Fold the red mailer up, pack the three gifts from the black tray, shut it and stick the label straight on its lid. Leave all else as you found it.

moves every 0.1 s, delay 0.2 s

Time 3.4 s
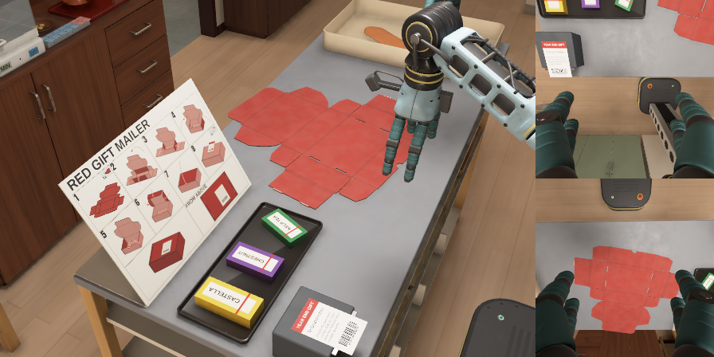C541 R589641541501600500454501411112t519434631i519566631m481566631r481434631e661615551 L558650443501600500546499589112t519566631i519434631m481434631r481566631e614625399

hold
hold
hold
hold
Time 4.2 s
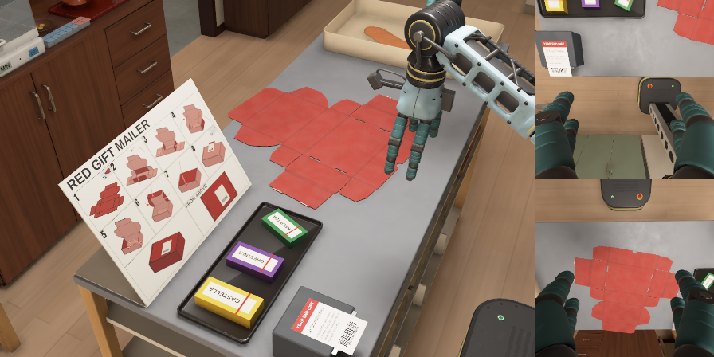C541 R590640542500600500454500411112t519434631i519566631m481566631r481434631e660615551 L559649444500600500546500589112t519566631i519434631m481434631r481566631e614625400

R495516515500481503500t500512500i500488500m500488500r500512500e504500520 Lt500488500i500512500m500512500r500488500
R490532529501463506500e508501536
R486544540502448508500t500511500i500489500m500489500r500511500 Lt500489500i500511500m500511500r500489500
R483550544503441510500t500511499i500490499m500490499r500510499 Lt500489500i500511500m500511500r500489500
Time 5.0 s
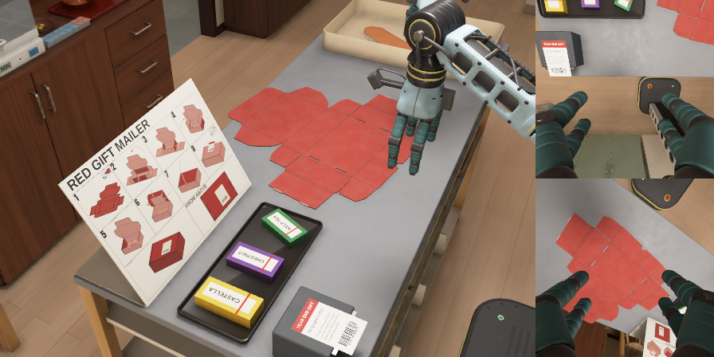C541 R583657556490600499517501401079t519453631i519549631m481549631r481451631e663618567 L559649444500600500546500589079t519547631i519451632m481451632r481549632e613625400

R482553547511439511500t500505500i500491500m500491500r500509500 Lt500496500i500510500m500510500r500490500
R482554547513439511500t500503500i500495500m500495500r500505500e500531532 Lt500496500i500504500m500504500r500496500
R481554546516440511500t500503499i500497499m500497499r500503499
R481554546518441511500t500510498i500487498m500487498r500513498 Lt500492499i500508499m500508499r500492499
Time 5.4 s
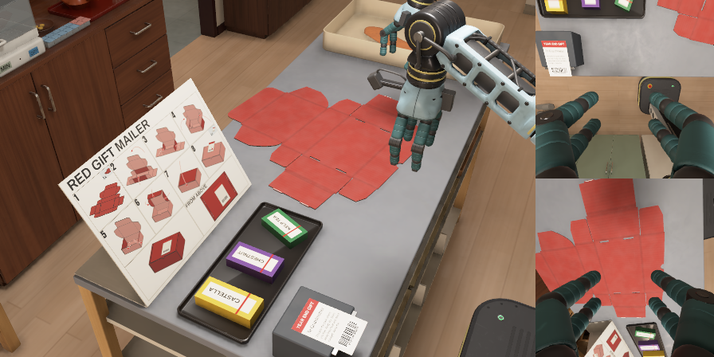C541 R575676572478598499579517441054t519466631i519536631m481535631r481465631e664628583 L559649444500600500546500589054t519535631i519465632m481465632r481535632e614625400

R481553546520441511500t500504499i500494499m500494499r500506499 Lt500499499i500501499m500501499r500499499
R481554546520441512500t500497500i500501500m500501500r500499500 Lt500501500i500501500m500501500r500499500
R481554547522442512500t500495501
R481554548523442512500t500496501 Li500499500m500499500r500501500
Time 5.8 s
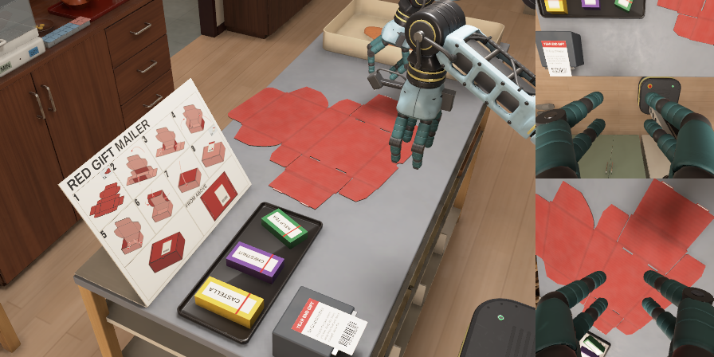C541 R569691584469595499595530497039t519472630i519528630m481528630r481472630e663636588 L559649444500600500546500589045t519530631i519469631m481469631r481531631e614625400

R481554548525443512500
R483552545525447511500
R489538533519462509500
R495522519512479505500
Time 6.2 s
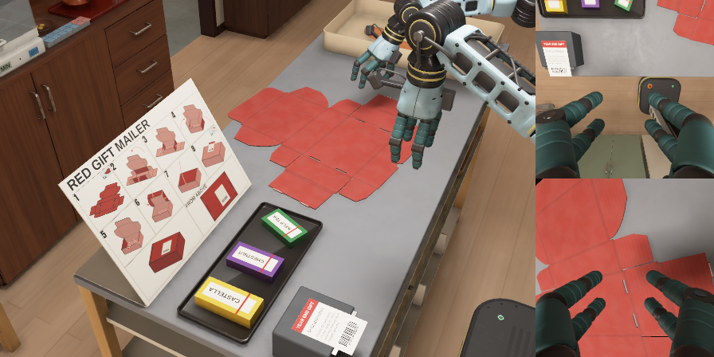C541 R562708599459591497572534561049t519467631i519532631m481532631r481468631e661650593 L559649444500600500546500589050t519533631i519467631m481467631r481533631e614625400

R499508509506491503500
hold
R501500501
hold
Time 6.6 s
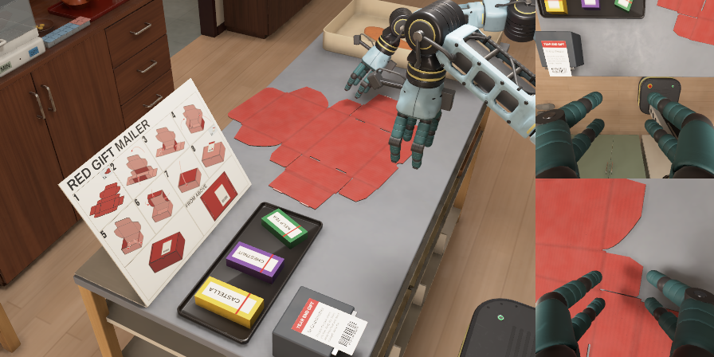C541 R559718607454588497544526586050t519467631i519533631m481533631r481467631e659659594 L559649444500600500546500589050t519533631i519467631m481467631r481533631e614625400

hold
hold
L503499500
R502498499
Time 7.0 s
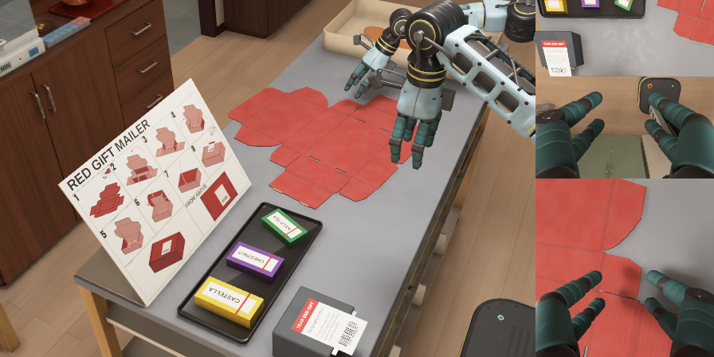C541 R559718607453588498544526586050t519467631i519533631m481533631r481467631e659659593 L559649444500600500546500589050t519533631i519467631m481467631r481533631e614625400

hold
hold
R502499500 L502499500
hold
hold
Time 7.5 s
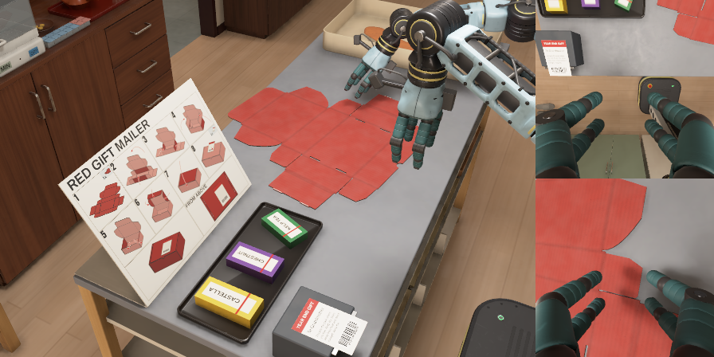C541 R559717607453588498544526586050t519467631i519533631m481533631r481467631e660659594 L559649444500600500546500589050t519533631i519467631m481467631r481533631e614625399

L501499501
L497500502500501502500
L489503505499503505500
L479506509499506509500
L468508513498509514500e488504509
L457510517497512519500e484507510
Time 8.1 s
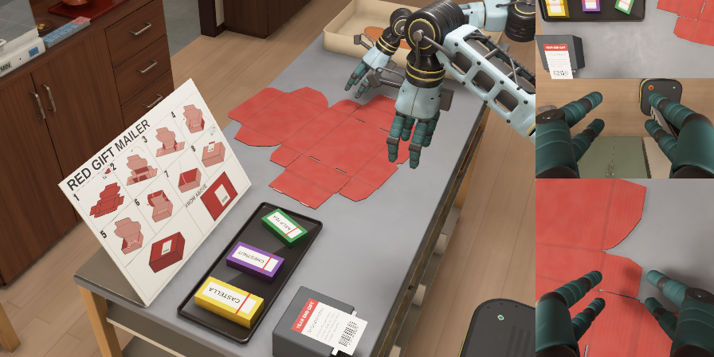C541 R559717607453588498544526586050t519467631i519533631m481533631r481467631e660659594 L557650445498600500548501588050t519533631i519467631m481467631r481533631e613625400

L446510522496516524500e480510512
L436510526495521528500e478512515
L428509532493525533500e475516516
L422506537490530537500e474521517
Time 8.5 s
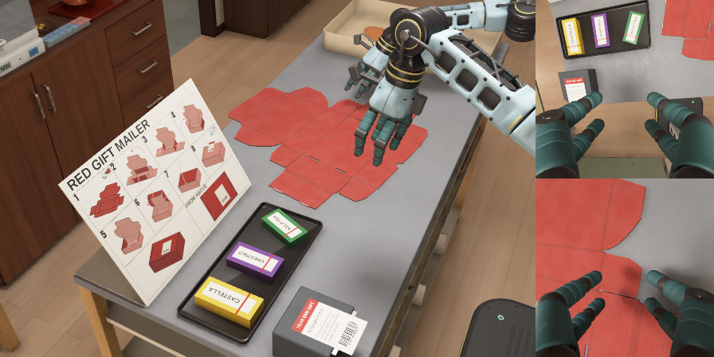C541 R559717607453588498544526586050t519467631i519533631m481533631r481467631e660659594 L542653450478597498558515580050t519533631i519467631m481467631r481533631e609626403

L419503543487534541500e472526518
L419500549484538544500e471531519
L423497555480541547500e472537518
L430494559476543549500e473542517
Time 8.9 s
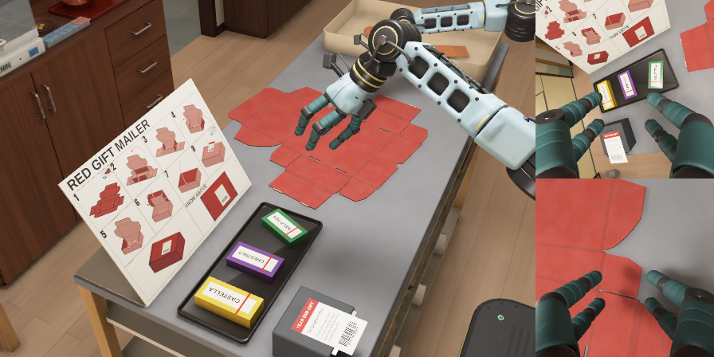C541 R559717607453588498544526586050t519467631i519533631m481533631r481467631e660659594 L516655462443582500568547556050t519533631i519467631m481467631r481533631e601632409

L440494561472544552500e475547516
L453496562468544554500e478553514
L466502559463542557500e482558512
L479507551454539560500e486559510
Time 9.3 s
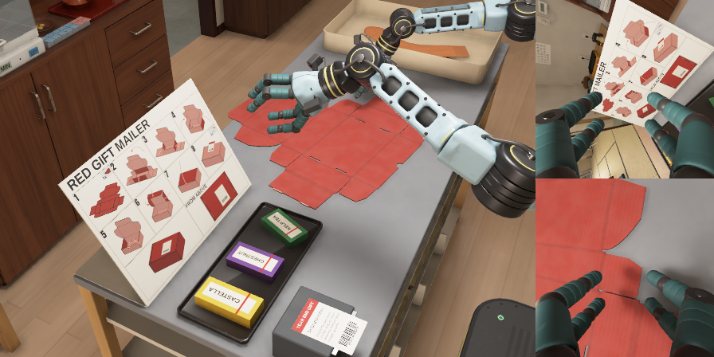C541 R559717607453588498544526586050t519467631i519533631m481533631r481467631e660659594 L492653481413546517548587508050t519533631i519467631m481467631r481533631e592643415

Re497499497 L490512542443534562500e492552508
Re496499497 L500514540432529565500e494541510
L511514547425526568500
L524515562421525570500
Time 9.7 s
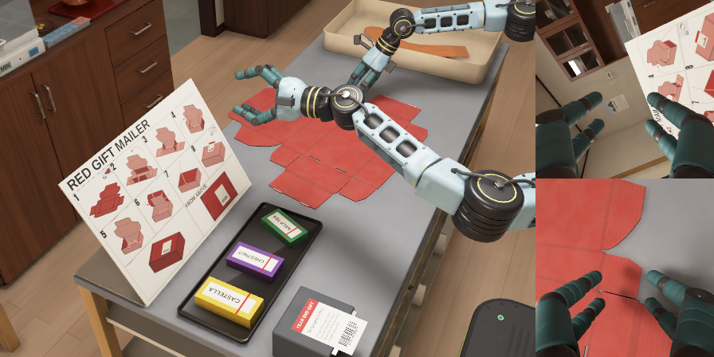C541 R559717607453588498544526586050t519467631i519533631m481533631r481467631e660658594 L484654499411501546473578444050t519533631i519467631m481467631r481533631e587663419

L535519575420526572500
L542528581421527571500
L544539577422527570500
Re498503498 L541550566424527567500e496504540
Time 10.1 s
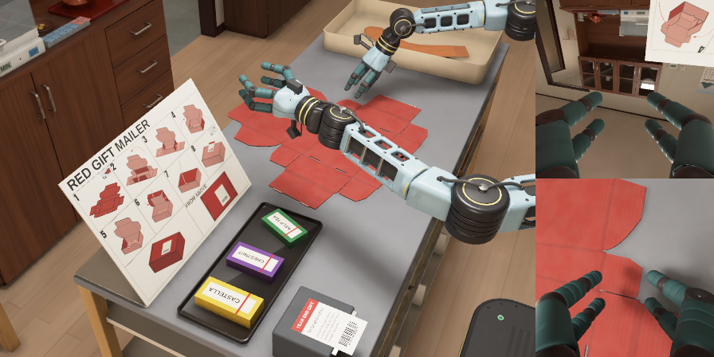C541 R559717607453588498544526586050t519467631i519533631m481533631r481467631e660658594 L493659521433492574430475433050t519533631i519467631m481467631r481533631e585667427

L534557552426526563500e498503539
L525562537430525557500e499502539
L517561522433523552500e501500535
L509557510438521547500e502501532
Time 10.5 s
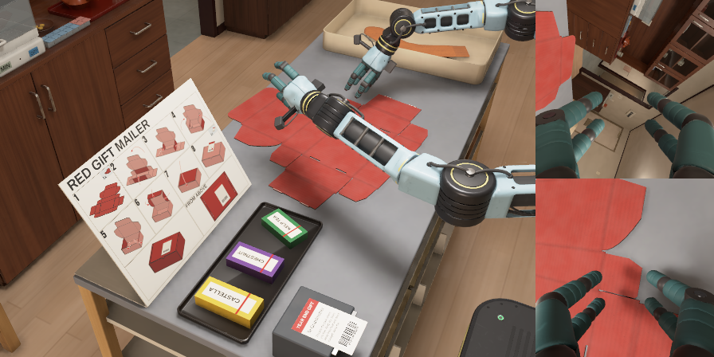C541 R559717607453588498544526586050t519467631i519533631m481533631r481467631e660658594 L504677541453521586467406505050t519533631i519467631m481467631r481533631e584668438

L503549500442519541500e503499530
L498541493448516535500e503499528
L495531489454514530500e504500525
L494524487461511525500e503501521
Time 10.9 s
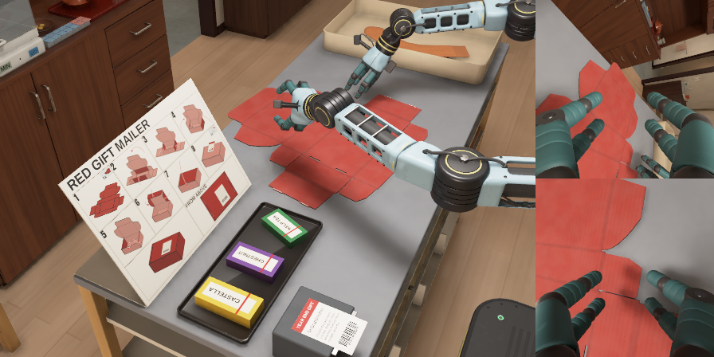C541 R559717607453588498544526586050t519467631i519533631m481533631r481467631e660658594 L506695543454552572519427565050t519533631i519467631m481467631r481533631e584668447

L494517487467509520500e504501518
L496512489475506515500
L497506492482504510500
L499503495489502506500
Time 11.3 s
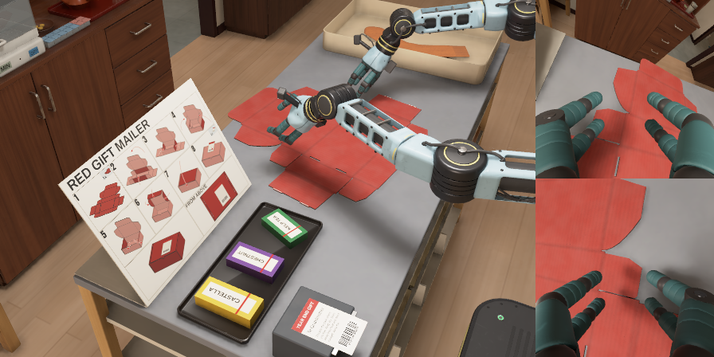C541 R559718607453588498544526586050t519467631i519533631m481533631r481467631e660658594 L504702539447564556540461583050t519533631i519467631m481467631r481533631e585668451

hold
hold
hold
hold
